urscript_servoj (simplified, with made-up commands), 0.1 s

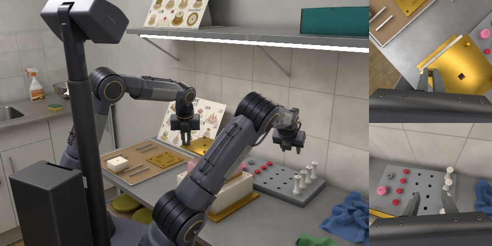R joints 16 33 7 75 -22 30 -4, 673 -361 204, 64 0 -77, 0 -100 0, 46. L joints -64 43 -46 81 -1 65 51, 499 14 239, 23 12 -96, 44 -90 -1, 9. Torso joints 531. Base. Camera -573 -590 749, 82 47 -33, 48 -87 -3
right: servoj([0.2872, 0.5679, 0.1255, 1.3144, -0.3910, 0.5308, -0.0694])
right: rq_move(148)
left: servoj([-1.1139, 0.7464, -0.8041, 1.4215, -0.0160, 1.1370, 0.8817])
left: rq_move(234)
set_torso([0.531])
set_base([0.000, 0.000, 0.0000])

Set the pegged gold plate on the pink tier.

right: servoj([0.2864, 0.5678, 0.1253, 1.3143, -0.3913, 0.5310, -0.0688])
left: servoj([-1.1286, 0.8183, -0.7774, 1.3757, 0.0184, 1.1362, 0.9312])
left: rq_move(254)
set_base([0.000, 0.000, 0.0001])
